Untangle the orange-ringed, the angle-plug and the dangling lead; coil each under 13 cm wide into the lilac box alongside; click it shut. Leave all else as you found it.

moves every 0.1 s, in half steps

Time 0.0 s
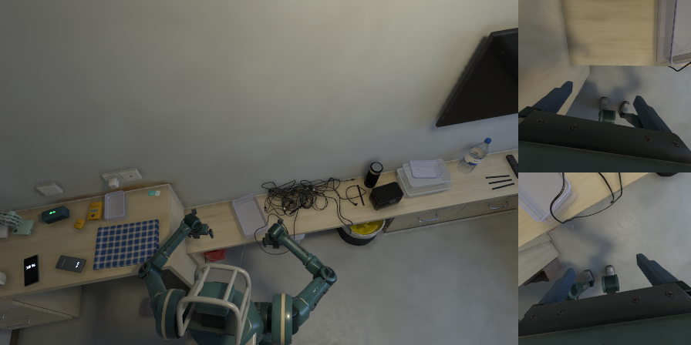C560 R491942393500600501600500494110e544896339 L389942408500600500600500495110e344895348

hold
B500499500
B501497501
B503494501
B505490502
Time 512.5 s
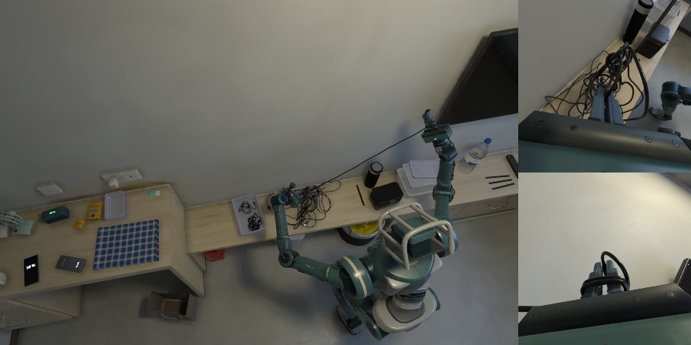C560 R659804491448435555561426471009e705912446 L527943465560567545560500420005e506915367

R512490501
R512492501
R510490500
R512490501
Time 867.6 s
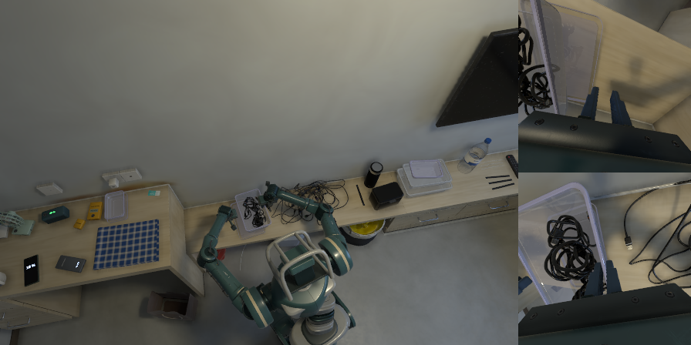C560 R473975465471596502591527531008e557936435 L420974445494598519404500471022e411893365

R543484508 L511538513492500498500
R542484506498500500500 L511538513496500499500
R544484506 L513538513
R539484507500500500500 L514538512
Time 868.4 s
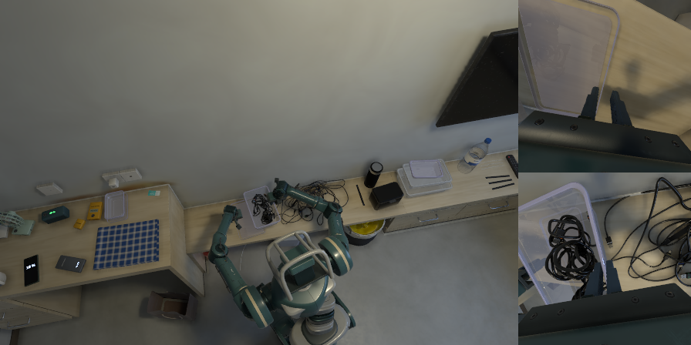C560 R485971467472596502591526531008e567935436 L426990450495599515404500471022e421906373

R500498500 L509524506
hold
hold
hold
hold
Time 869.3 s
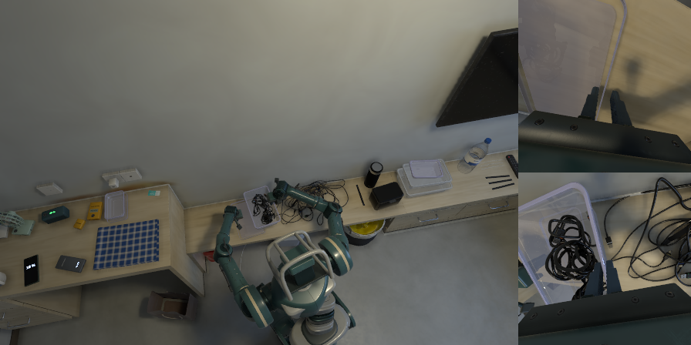C560 R485971467472596502592526531008e567935436 L425996452495599515404500471022e425912374

L493510504
hold
hold
hold
L498502500
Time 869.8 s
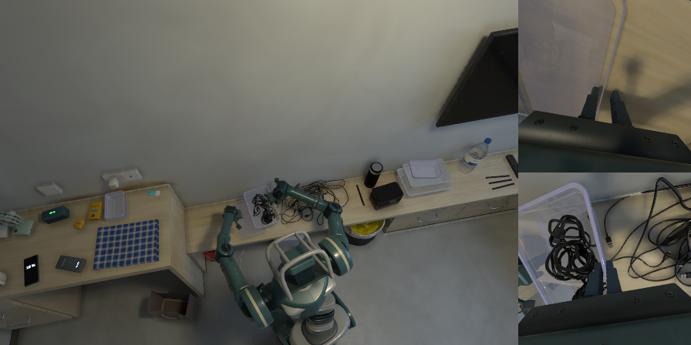C560 R485971467472596502592526531008e567935436 L424997452495599515404500471022e426913375

L498506501
L500510502
L501510502
L500510502
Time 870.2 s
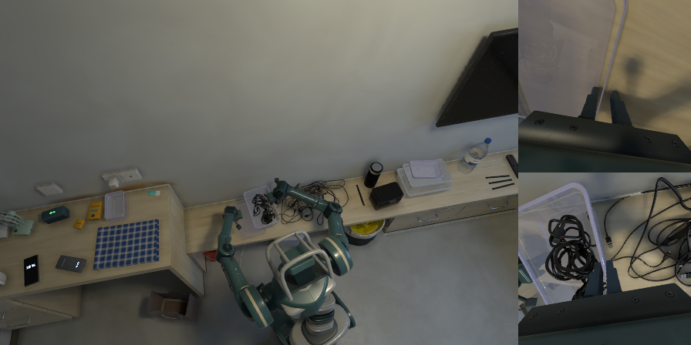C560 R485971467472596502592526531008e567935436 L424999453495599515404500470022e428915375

L500512502
L500512502
L500510502
L500500500
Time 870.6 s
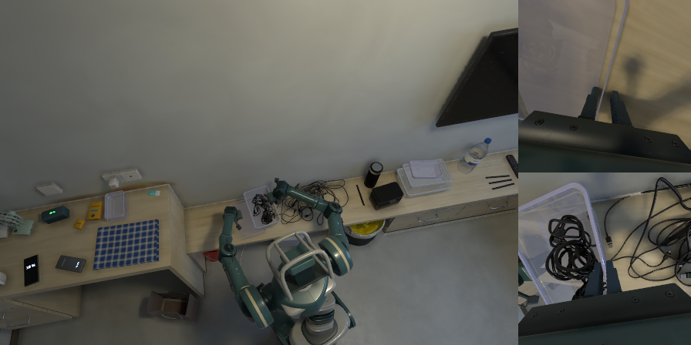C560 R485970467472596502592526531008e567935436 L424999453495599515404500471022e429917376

hold
hold
hold
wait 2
L502500500500500500494
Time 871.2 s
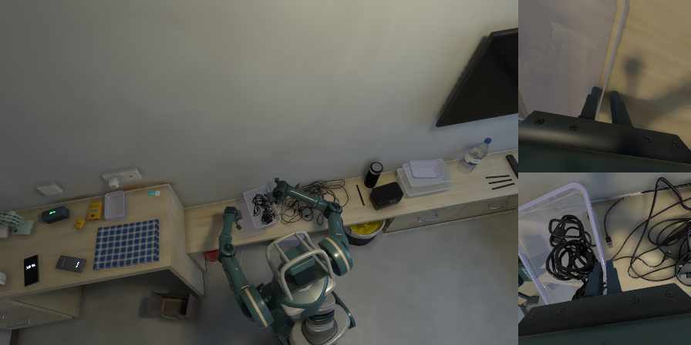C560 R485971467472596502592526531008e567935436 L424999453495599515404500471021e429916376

L506500501500500500478
hold
hold
hold
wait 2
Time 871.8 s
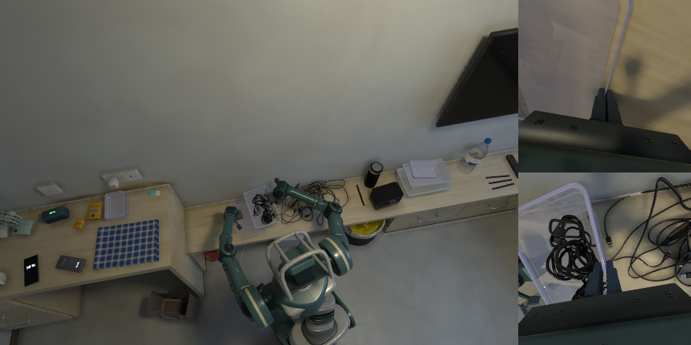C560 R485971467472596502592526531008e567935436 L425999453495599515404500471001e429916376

L502484492
L505470479
L509468455
L515482428498500500500
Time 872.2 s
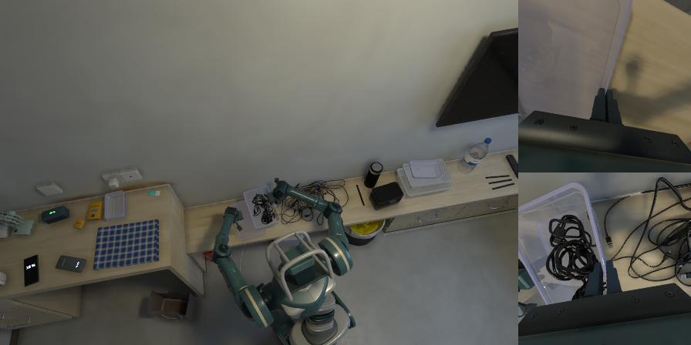C560 R485971467472596502592526531008e567935436 L426996449495599516404500471001e421909373

L519490412
L521492404
L522492402
L522492402e447476446
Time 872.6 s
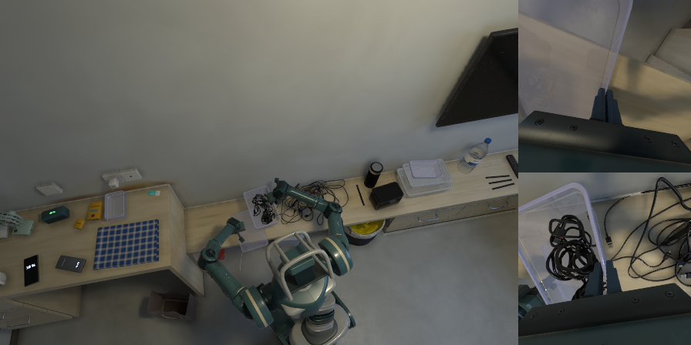C560 R485971467472596502592526531008e567935436 L430994430495599515404500470001e409899363

L521492404
L522494402e456488444
L521488406e457496440
R498498500 L520484410
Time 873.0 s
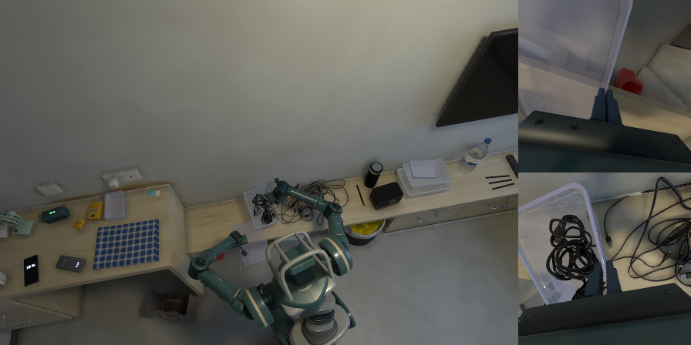C560 R485971467472596502592526531008e567935436 L434992410495599515404500471001e399897351

R479506495 L518470424
R455518489500500500500 L515458436
R442520486 L509438453
R442520486500500500500 L508422465e490452465
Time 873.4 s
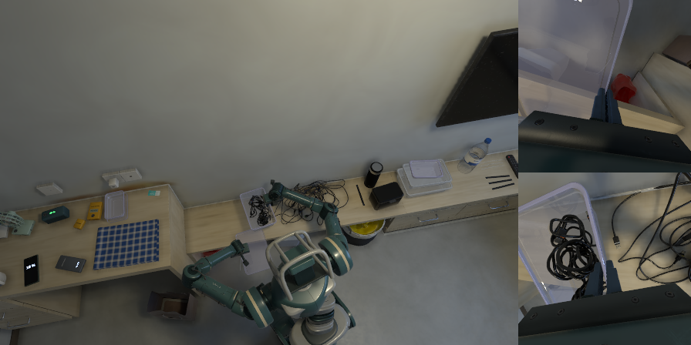C560 R478974466473596502592525531008e560936435 L437984396495599515404500470002e394892342

R444522486500500500500 L508410475e492446463
R448524487 L509406481e496448464
R459526490 L508402483e495450460
R473528493 L508408483e497454460
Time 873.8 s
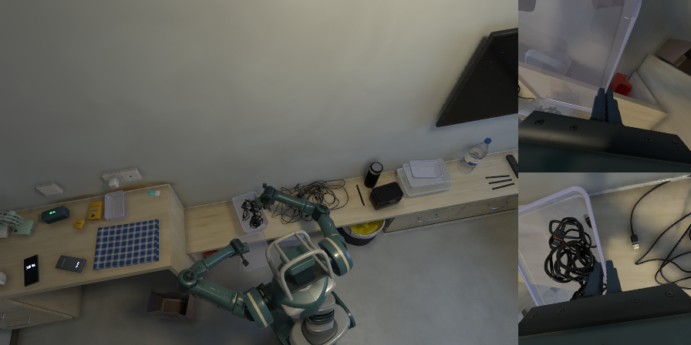C560 R467979463473596502592525531008e551937434 L439964391495599515404500471001e393881334

R487530495502500500500 L503440486
R495532497 L501476494
R500532500500500500500
R500530500
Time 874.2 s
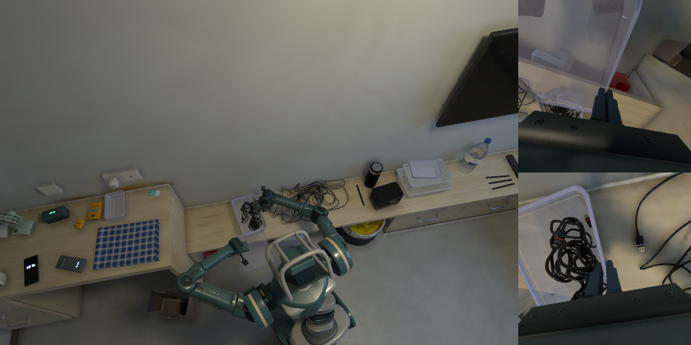C560 R465986463474597503592524531008e549939432 L439956390495599515404500471001e393877330

R500518500
hold
R500500500
hold
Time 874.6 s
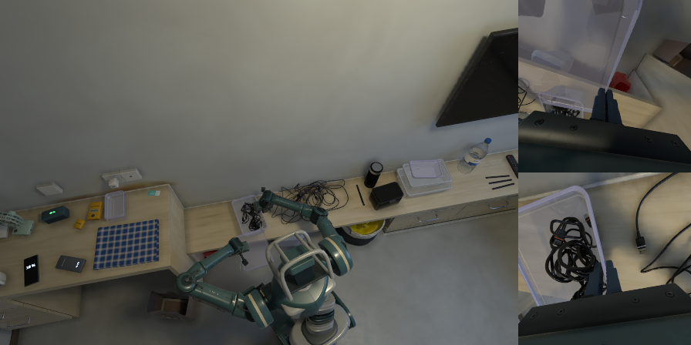C560 R465988463474597503592524531008e549940431 L439957390495599515404500471001e393877331

hold
R500500500
R500502500
R500504500
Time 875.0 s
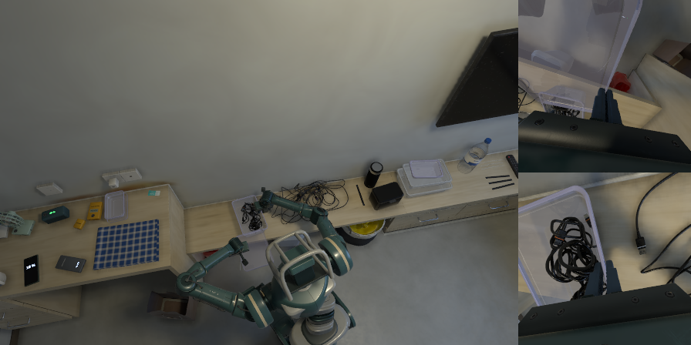C560 R465989463474596503592524531008e549940431 L439957390495599515404500471001e393877331

R500506500
R500508500
R500496500
hold
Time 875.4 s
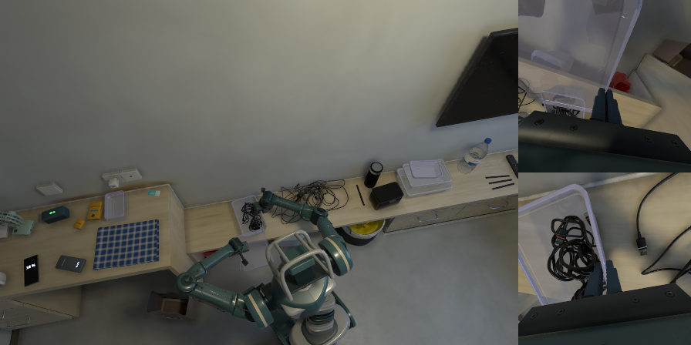C560 R465990463474596503592524531008e549941431 L439957390495599515404500471001e393877331

R500494500
hold
hold
hold
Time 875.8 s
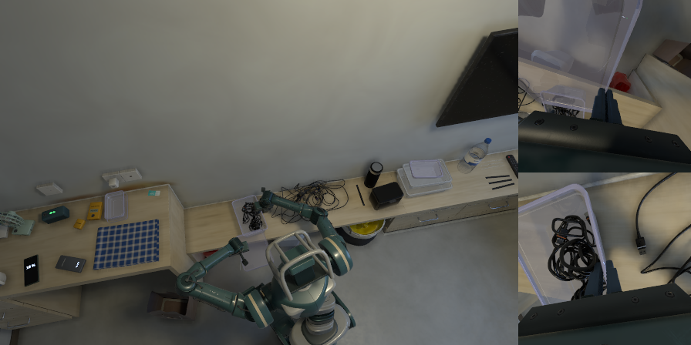C560 R465989463474597503592524531008e549941431 L439957390495599515404500471001e393877331

R500500500
R500504500500500500516
hold
hold
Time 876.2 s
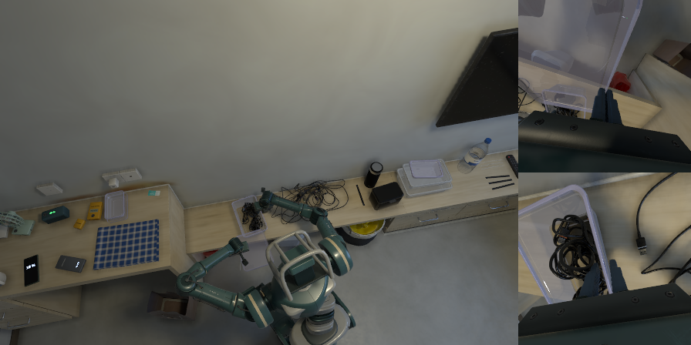C560 R465990463474597503592524531023e548941431 L439957390495599515404500471001e393877331

hold
R502498500500500500504
R504484499
R509466498
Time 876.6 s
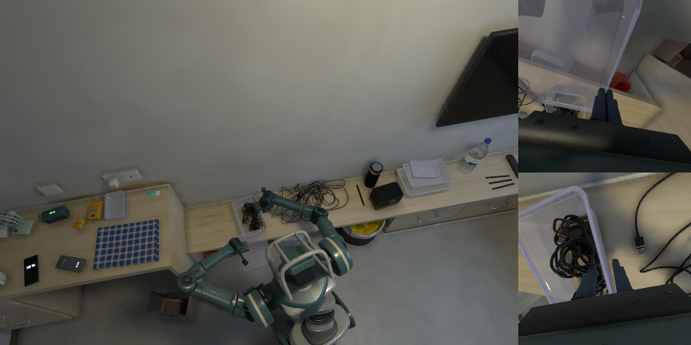C560 R466988463474597503592524531028e549941431 L439957390495599515404500471001e393877331

R506456499
R502458500500500500540
R491464502502500499540
R479468503507502496540
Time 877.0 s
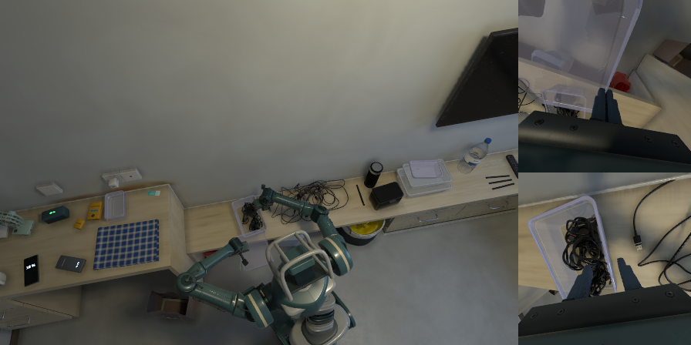C560 R465979463474597504592523531050e550938433 L439957390495599515404500471001e393877331

R462474505510502494540
R451476507512502495540
R447478508514502493536
R445480507514502493500
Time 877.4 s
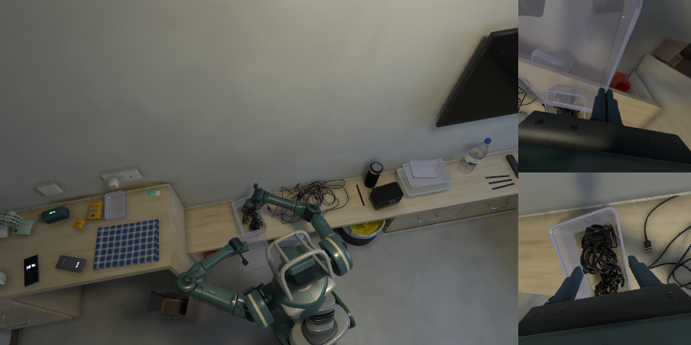C560 R456974464479597513594516532086e539933433 L439957390495599515404500471001e393877331

R445480507514502493500
R447480508512502495500
R468486505507500498500
R489496503504500499500
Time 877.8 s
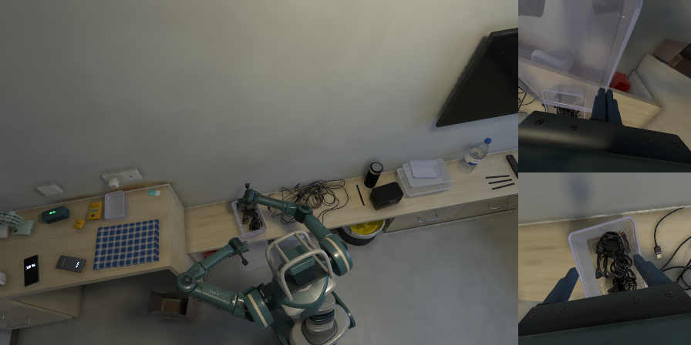C560 R447971465483597519594510532100e527927430 L439957390495599515404500471001e393877331

R500500502
hold
R499500496500500500460
R500508484498498501460
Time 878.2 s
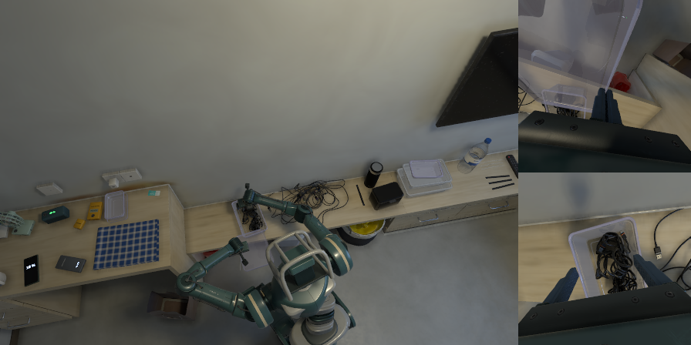C560 R447971465483596520594510532095e527927430 L439957390495599515404500471001e393877331

R500514467498498501460
R499516461498498501465
R498514458498498501500
R497516460496498501500
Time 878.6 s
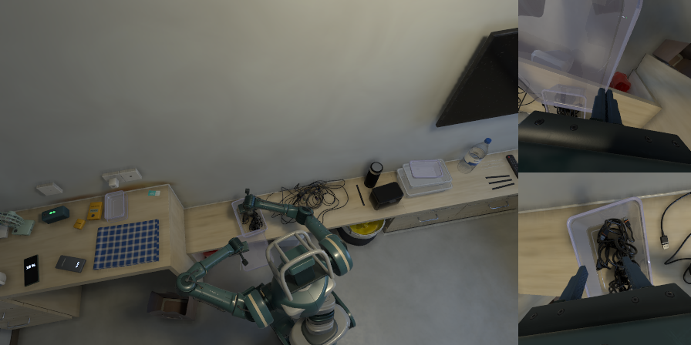C560 R446974457481597518594512533059e529931429 L439957390495599515404500471001e393877331

R499516461496498501500
R499516461496498501500e507512498
R498518465498498501500
R496522474
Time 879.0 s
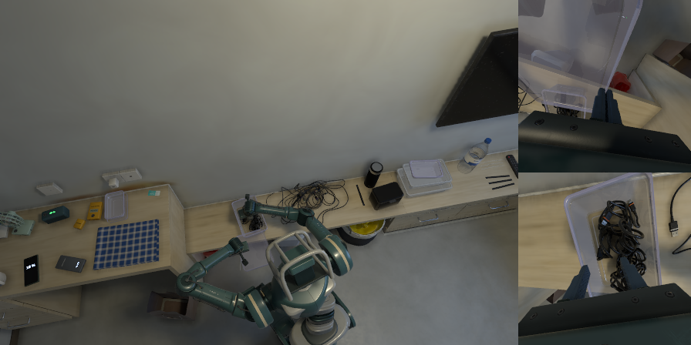C560 R446978449480597516593513534056e530934428 L439957390495599515404500471001e393877331

R496526485
R495528497
R493528502
R496520501
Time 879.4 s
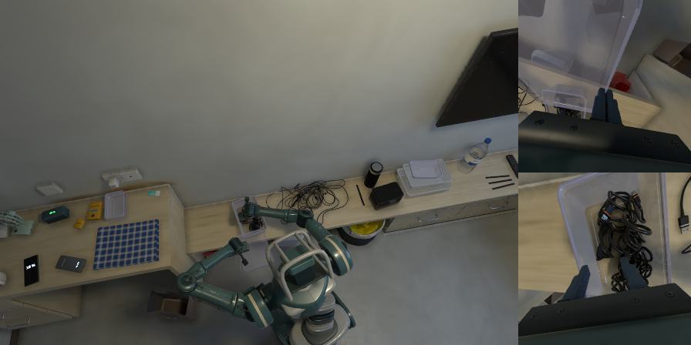C560 R445984448480597515593513534056e530937427 L439957390495599515404500471001e393877331

hold
R500500500
hold
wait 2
R498510501
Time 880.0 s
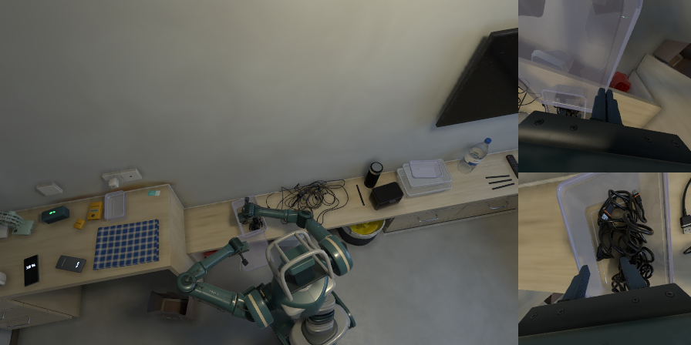C560 R445984448480597515593514534056e529937426 L439957390495599515404500471001e393877331

R495520503
R495526503
R495524503
R495526503
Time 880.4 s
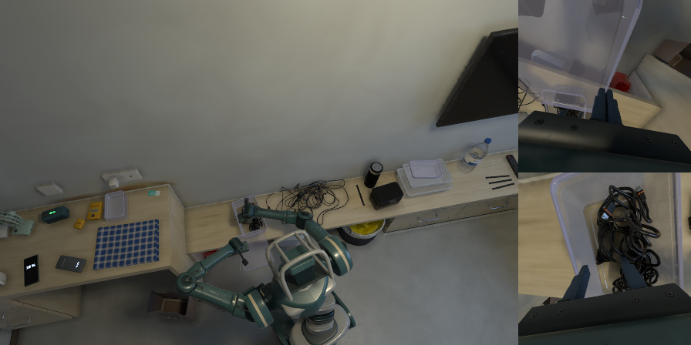C560 R444989449480597515593513534056e528938425 L439957390495599515404500471001e393877331

R495526503
hold
R500508500
hold
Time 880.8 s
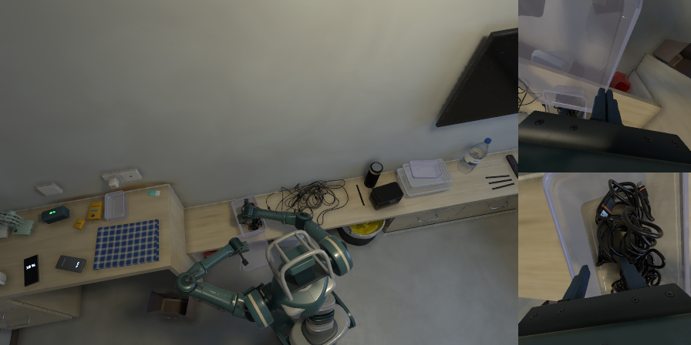C560 R443991449480597516593514534055e527939424 L439957390495599515404500471001e393877331

hold
R500506502
R500510502
R500514500
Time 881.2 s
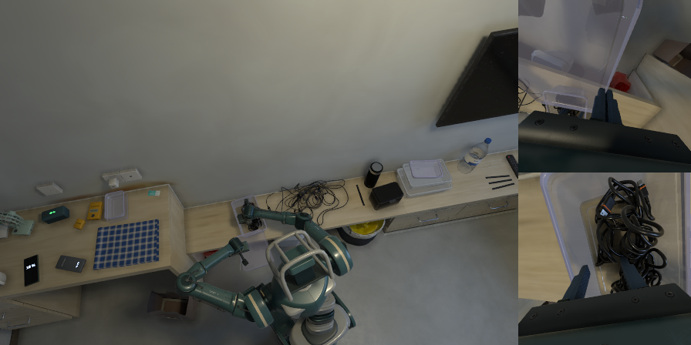C560 R443992450480597516593514534055e527939424 L439957390495599515404500471001e393877331

R500516500
R500514500
R500500500
hold
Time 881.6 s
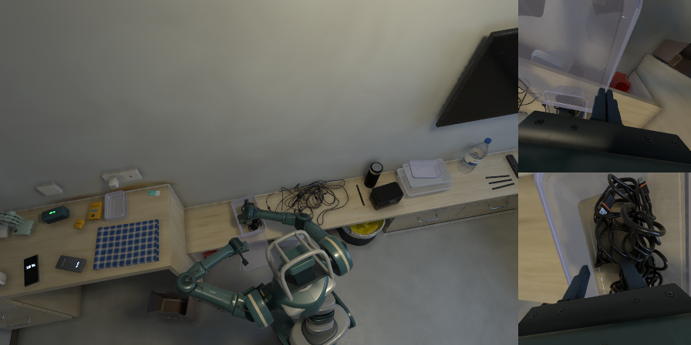C560 R443994450480597516593513534056e527939423 L439957390495599515404500471001e393877331

hold
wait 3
R500500500500500500474
R504500501498498501500
R506500501498498501460
